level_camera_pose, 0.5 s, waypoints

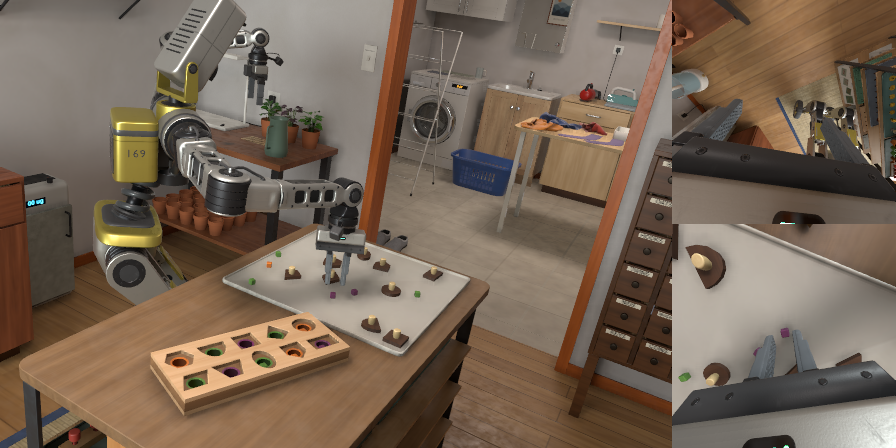R 81 634 1265, 1 99 -14, -100 0 -4, 25. L -238 401 2145, 0 100 0, 37 0 -93, 110. Base. Camera 690, 5 36 93, 99 -13 0
R520658566501599486400500496025 L441600786500600500537500407110 B500500500

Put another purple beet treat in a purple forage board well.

R520666566501599486400500497026
